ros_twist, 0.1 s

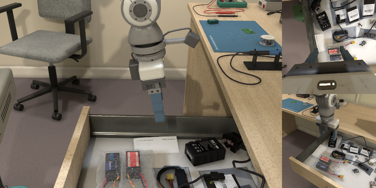R 178 577 165, 1 17 -98, 98 -20 -3, 74. Camera 749 425 522, -86 17 -49, 19 98 0

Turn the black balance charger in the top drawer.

twist: {linear: {x: 0.025, y: 0.104, z: -0.060}, angular: {x: 0.13, y: -0.02, z: 0.70}}
gripper: {position: 0.074}
